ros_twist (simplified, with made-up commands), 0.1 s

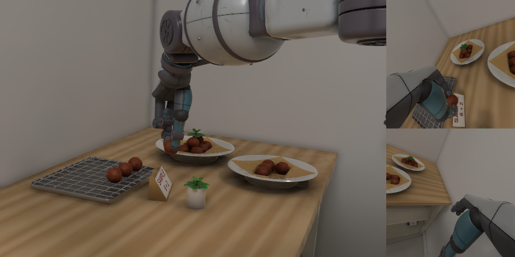R 505 63 141, 0 0 -100, 100 0 0, 119, tips 21 -14 152, 30 130 154, 6 130 155. L 636 689 115, -12 5 -99, -98 12 12, 14, tips 22 -34 153, 23 -82 155, 9 -54 86. Base. Camera -319 1208 384, 84 -50 -22, -50 -86 6

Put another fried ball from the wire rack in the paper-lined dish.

right_twist: {linear: {x: 0.000, y: 0.000, z: 0.000}, angular: {x: 0.00, y: 0.00, z: 0.00}}
right_gripper: {position: 0.119}
right_thumb: {thumb_x: 0.000, thumb_y: 0.000, thumb_z: 0.000}
right_index: {index_x: 0.000, index_y: 0.000, index_z: 0.000}
right_middle: {middle_x: 0.000, middle_y: 0.000, middle_z: 0.000}
left_twist: {linear: {x: -0.046, y: -0.222, z: -0.002}, angular: {x: 0.10, y: 0.17, z: -0.31}}
left_gripper: {position: 0.011}
left_thumb: {thumb_x: 0.000, thumb_y: 0.000, thumb_z: 0.000}
left_index: {index_x: 0.000, index_y: 0.000, index_z: 0.000}
left_middle: {middle_x: 0.000, middle_y: 0.000, middle_z: 0.000}
cmd_vel: {linear: {x: 0.000, y: 0.000}, angular: {z: 0.00}}
